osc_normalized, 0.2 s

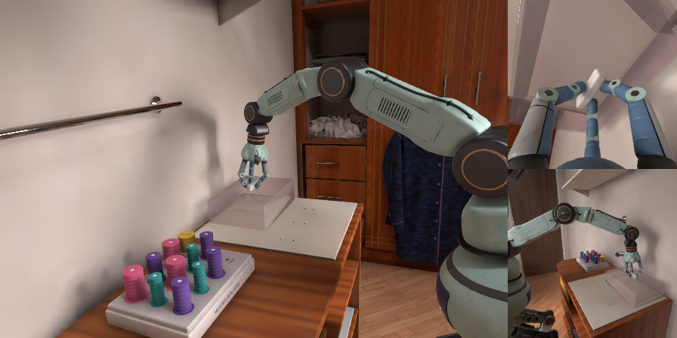R 623 -262 111, 17 0 -99, 99 0 17, 25, tips 0 -20 147, 18 10 147, -18 11 147. Base. Camera 104 786 486, 42 -87 -27, -91 -42 -7

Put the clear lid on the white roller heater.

[0.001, -0.001, -0.003, 0.000, 0.000, 0.000, 0.89, 0.000, -0.022, -0.005, -0.016, -0.005, 0.002, 0.014, -0.010, 0.001, 0.000, 0.000, 0.000]
